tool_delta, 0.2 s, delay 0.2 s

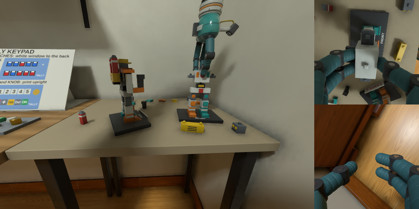R 171 663 -373, -17 78 -60, -57 42 71, 25, tips 0 -22 145, 12 21 147, -12 21 147. L 147 -3 360, -1 100 3, -9 3 -100, 24, tips 0 20 144, 12 -21 146, -12 -21 146. Base. Head 16 17. Camera 938, 0 29 96, 100 0 0

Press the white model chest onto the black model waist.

R500500500500500500501t500501500i500500500m500500500 L500500493500500500485t500474488i500521492m500521492 B500500500 E500500
